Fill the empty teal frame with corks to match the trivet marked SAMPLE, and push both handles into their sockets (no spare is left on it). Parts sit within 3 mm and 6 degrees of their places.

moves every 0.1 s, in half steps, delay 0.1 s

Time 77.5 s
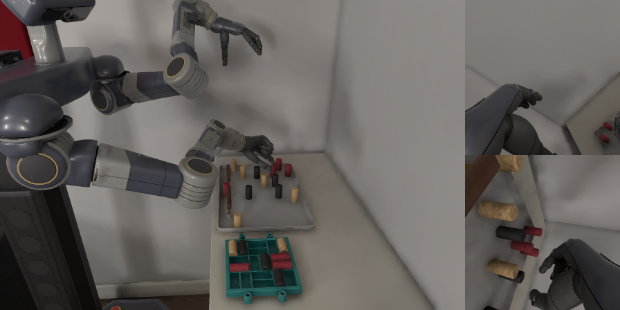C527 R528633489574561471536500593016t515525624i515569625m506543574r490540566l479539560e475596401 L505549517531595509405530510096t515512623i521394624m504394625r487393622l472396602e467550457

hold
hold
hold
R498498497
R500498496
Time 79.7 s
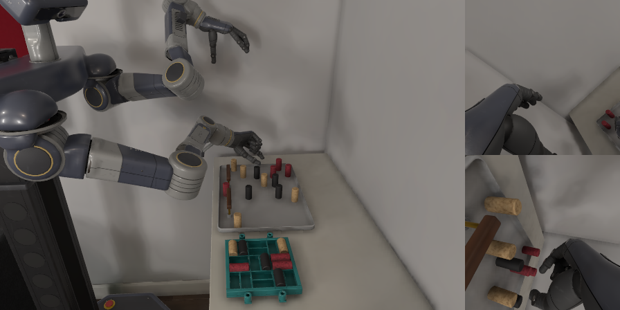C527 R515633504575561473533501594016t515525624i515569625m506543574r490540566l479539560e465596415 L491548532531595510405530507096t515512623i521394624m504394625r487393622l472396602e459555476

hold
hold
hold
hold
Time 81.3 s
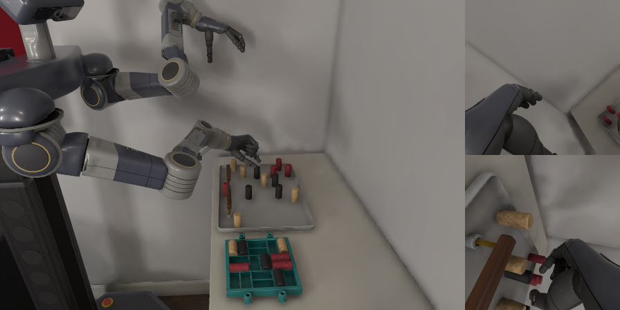C527 R517639503574561473533500594016t515525624i515569625m506543574r490540566l479539560e464599414 L492549532530595510405530508096t515512623i521394624m504394625r487393622l472396602e459556475

R499532498
R499522498
R498514497t500503500i500498500
R497508499i500497500
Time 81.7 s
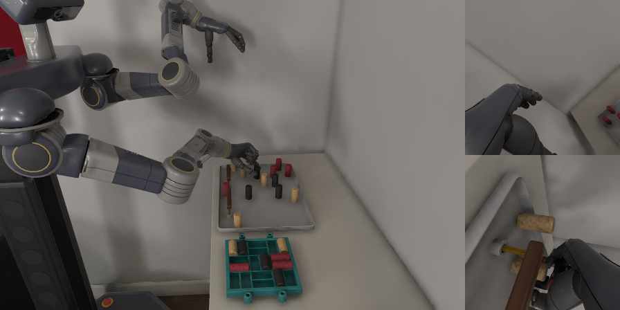C527 R517646503574561473533500594016t515525624i515569625m506543574r490540566l479539560e462602415 L492549532530595510405530508096t515512623i521394624m504394625r487393622l472396602e459556475

R499504498t500503500
Rt500503500i500497500
Ri500497500
Rt500503500i500497500
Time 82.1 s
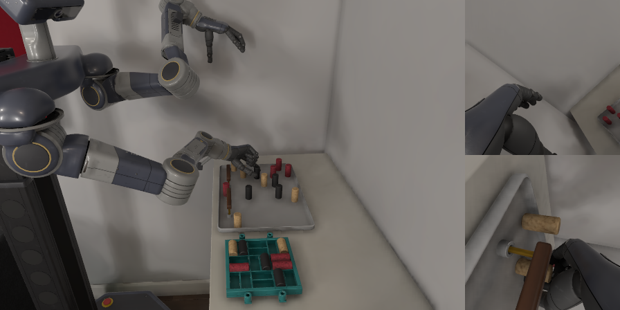C527 R517648503574561474533500594011t516529624i516565625m506543574r490540566l479539560e462603415 L492549532530595510405530508096t515512623i521394624m504394625r487393622l472396602e459556475

Rt500503500i500496500
Rt500499500i499500500
Rt500503499i500496499m500500499r500500499l500501499
R497496499t500506498i501494498m500500497r500500497l501500497
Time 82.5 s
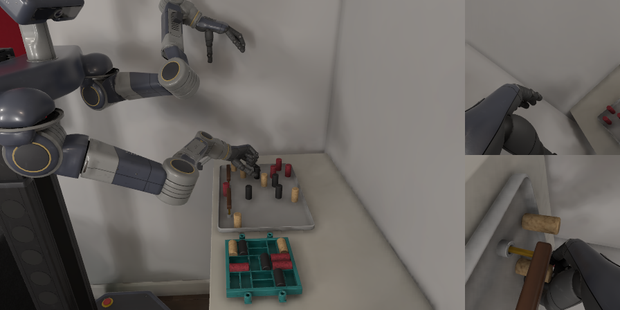C527 R517648503574561474533500594009t515529624i515564625m506543574r490540566l479539560e462603415 L492549532530595510405530508096t515512623i521394624m504394625r487393622l472396602e459556475

R497478499l501500497
R498456497503500501500t500506499i501494499m500500497r500500497l501500497e511478496
R499436491504502502500m500500497r500500497l500500497e516470488
R500430479508506505500m500500497r500500497e516474479
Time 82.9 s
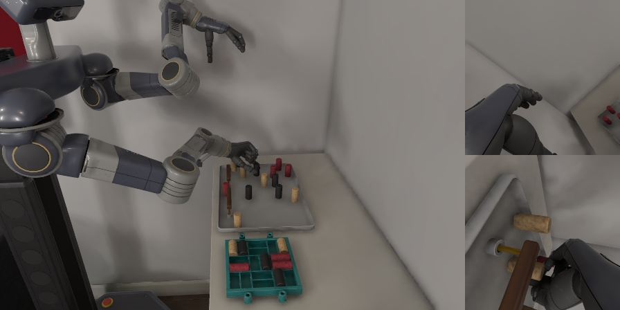C527 R517643503574562474533500594008t515530624i516563625m506543571r490540563l479539556e463601414 L492549532530595510405530508096t515512623i521394624m504394625r487393622l472396602e459556475

R501444455518512510500m500500497r500500497l500501498
R506466427528516516500
R506484408535520521500m500500497r500501498l500501499
R507492398538524524500e482538402
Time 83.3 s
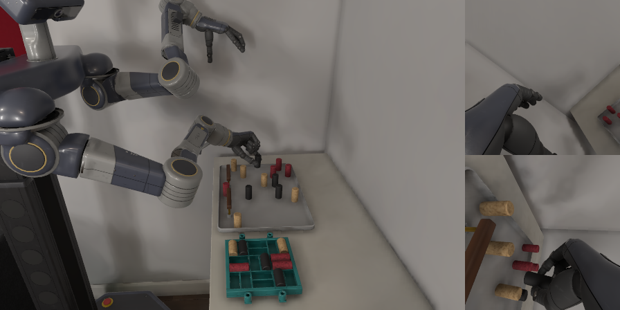C527 R517632494567570477541490591008t515530624i516563625m506544568r490540559l479540554e465600403 L492549532530595510405530508096t515512623i521394624m504394625r487393622l472396602e459556475

R507494394540526525500e472538401
R507496394540526525500m500501499r499501499l500501499
R506498396540524525500
R506498396540524525500
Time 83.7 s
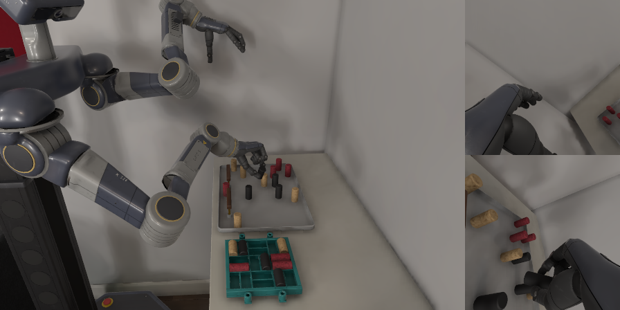C527 R518631471549587491560474576008t515530624i516563625m507544565r490541558l478540553e459609381 L492549531530595510405530508096t515512623i521394624m504394625r487393622l472396602e459556475

R508498395540524525500e440536429
R508498395540524525500e439530436
R507498394539524526500e435528445
R505500395539524526500e434526455
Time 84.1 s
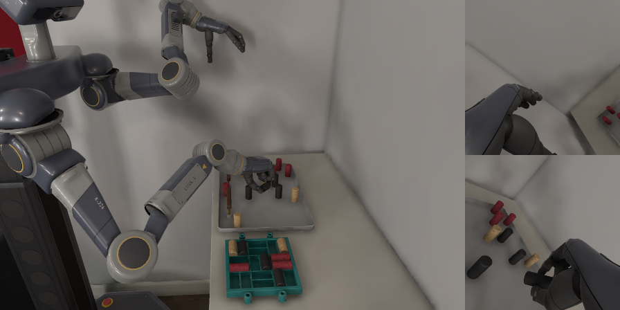C527 R520631449532594512578467553008t515530624i516563625m507545565r490541558l478541552e445618365 L492549531530595510405530508096t515512623i521394624m504394625r487393622l472396602e459556475

R505500395540526525500e437524463
R505502395540526525500
R506510396540524525500
R506522399538522524500
